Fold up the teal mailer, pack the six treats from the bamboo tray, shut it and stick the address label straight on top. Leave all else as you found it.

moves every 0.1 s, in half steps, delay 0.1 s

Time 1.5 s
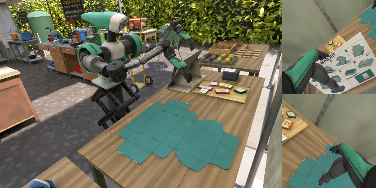C527 R552600485499600501578501438096t515488623i521606624m504606625r487607622l472604602e459571460 L585579591501600500422500563096t515512623i521394624m504394625r487393622l472396602e523589648

hold
B499497500
B496490500
L497498498 B492481500
B489472500
B486464500
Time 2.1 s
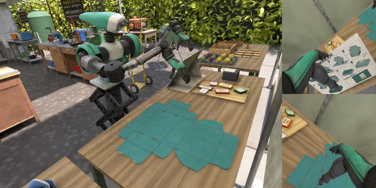C527 R546600481499600500578501438096t515488623i521606624m504606625r487607622l472604602e452571456 L578579587500600500422500563096t515512623i521394624m504394625r487393622l472396602e516589644

B483458501
R497498498 B481453501
B481450501
B480450500
B480451500
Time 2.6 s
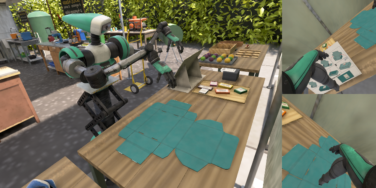C527 R521599468499600501578501438096t515488623i521606624m504606625r487607622l472604602e428571442 L553579573500600500422500562096t515512623i521394624m504394625r487393622l472396602e492589631

B482454500
B484459501
B487466501
B490475500
B494484500
